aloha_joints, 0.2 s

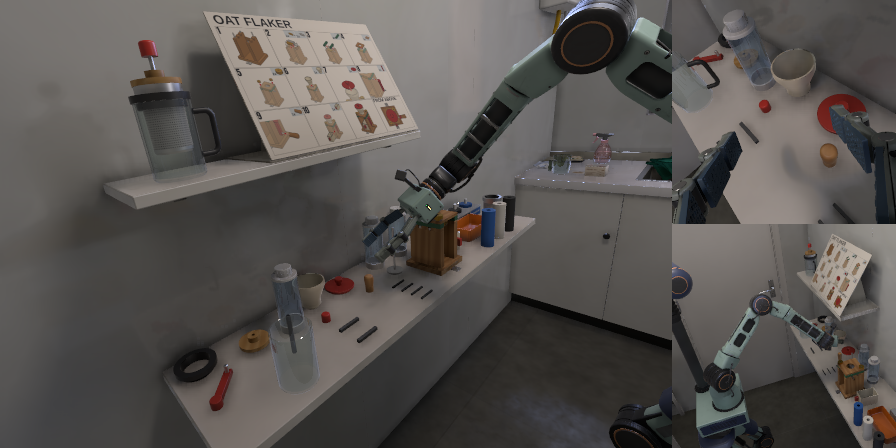R joints -28 46 -34 99 100 59 57, 654 224 144, 40 68 -61, 85 -52 -3, 96. Torso joints 355. Base. Camera 136 790 480, 71 -62 -33, -68 -73 -11
[-0.493, 0.801, -0.587, 1.731, 1.742, 1.034, 0.995, 0.70, 0.355, 0.000, 0.000, 0.000]

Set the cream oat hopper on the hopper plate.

[-0.489, 0.908, -0.550, 1.563, 1.791, 1.007, 1.019, 0.70, 0.354, 0.000, 0.000, 0.000]
